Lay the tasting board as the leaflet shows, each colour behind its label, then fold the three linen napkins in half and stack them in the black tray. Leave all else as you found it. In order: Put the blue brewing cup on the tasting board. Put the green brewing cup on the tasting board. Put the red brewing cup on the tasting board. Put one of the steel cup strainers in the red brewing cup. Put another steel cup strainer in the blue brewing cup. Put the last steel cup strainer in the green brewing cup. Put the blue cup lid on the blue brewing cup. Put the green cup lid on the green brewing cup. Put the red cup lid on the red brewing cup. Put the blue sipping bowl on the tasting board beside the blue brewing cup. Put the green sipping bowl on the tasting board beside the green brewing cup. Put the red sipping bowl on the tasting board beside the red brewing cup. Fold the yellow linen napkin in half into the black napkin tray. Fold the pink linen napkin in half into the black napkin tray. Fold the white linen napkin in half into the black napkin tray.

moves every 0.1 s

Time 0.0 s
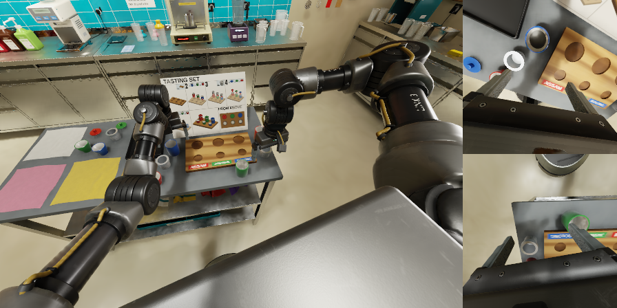C552 R536634353500600500407500463110e593545348 L438629367500600499593500536110e437600294 E479552

hold
B500500505
B500500517
B500500533
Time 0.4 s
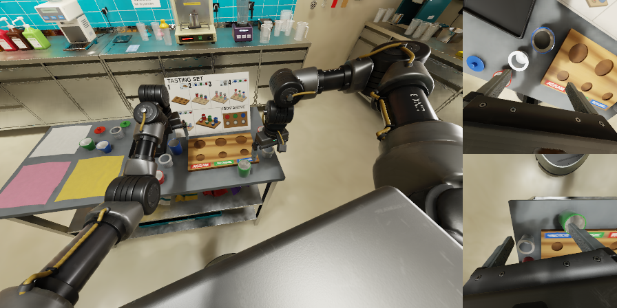C552 R536634353500600500407500463110e592545348 L437629367500600499593501536110e437600294 E479552

R497500500 L497500499 B500500548
B500500560
R497499500 L497501499 B500500566
L498500499 B500500568
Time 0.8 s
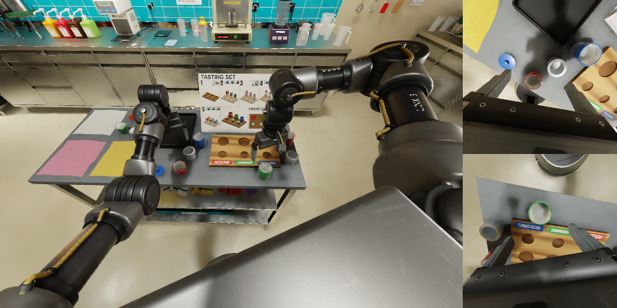C552 R536634353500600500407500463110e596545345 L437630367500600499593500536110e440600295 E479552

B500500565
B500500558
B500500548
L502500500 B500500534
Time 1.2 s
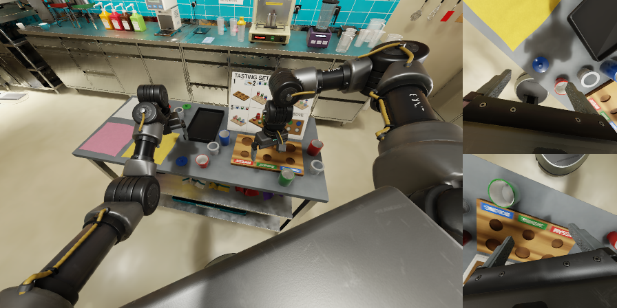C552 R536634353500600500407500463110e594545347 L437630367500600499593500536110e439600294 E479552

R501500499 B500500517
B504500505
R503500500 L503499501 B515500499
B530500498
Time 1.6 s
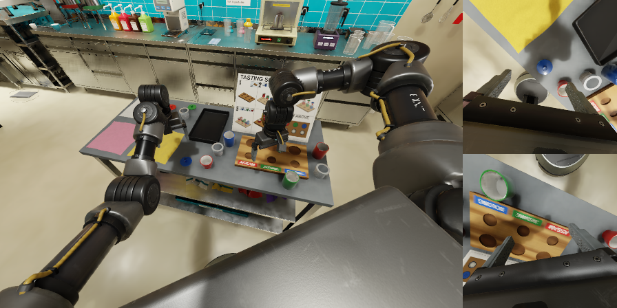C552 R536634354500600501407500463110e592546348 L437629368500600500593500536110e437600294 E479552

B543500499
R497503505 B552500499
B555500499
B554500500
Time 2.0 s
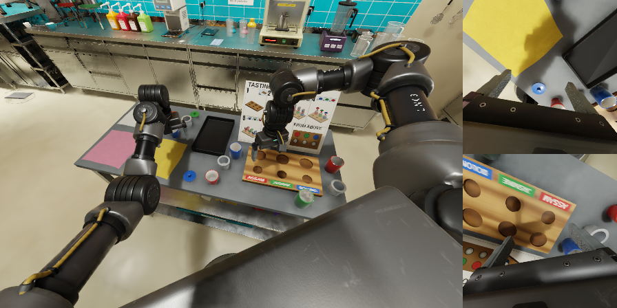C552 R537634352500600500407500463110e595545344 L438630367500600499593500536110e439600290 E479552

B550500500
B540500499
B528500499
B513500500
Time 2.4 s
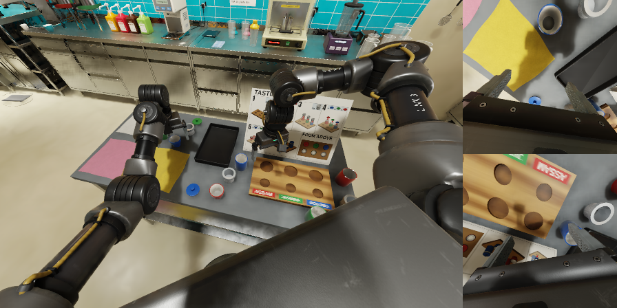C552 R537635352500600499407500463110e594545345 L438630366500600499593500536110e438600291 E479552

B504500497
B500500488
B499500477
B499500467
